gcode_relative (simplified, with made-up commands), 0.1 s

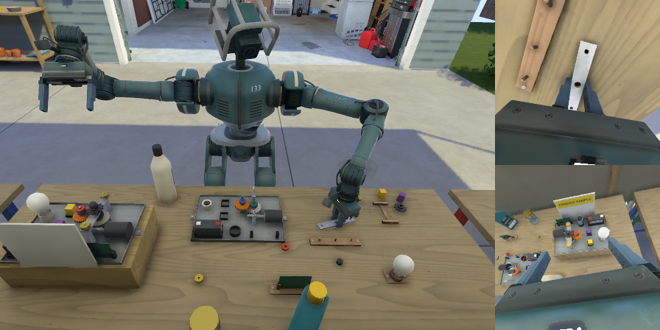R 426 -468 407, 72 7 -69, 10 -100 0, 110. L 478 352 12, 0 -1 -100, -96 -29 0, 23. Base. Camera 1108 22 743, -79 1 -61, 0 100 2

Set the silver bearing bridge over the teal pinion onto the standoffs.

T2 G91 G1 X-0.8 Y-7.4 Z10.2 A0.0 B0.1 C1.9 S19.0
